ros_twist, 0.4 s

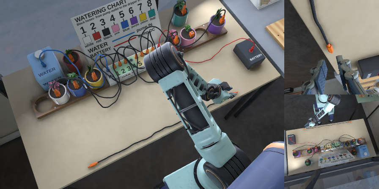R 308 -328 73, -2 -71 -71, 100 -3 -1, 24. Base. Camera 47 268 1200, 36 -18 -92, -45 -89 -1

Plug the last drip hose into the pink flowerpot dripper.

twist: {linear: {x: -0.001, y: -0.026, z: -0.033}, angular: {x: -0.01, y: 0.00, z: 0.03}}
gripper: {position: 0.024}
cmd_vel: {linear: {x: 0.000, y: 0.000}, angular: {z: 0.000}}
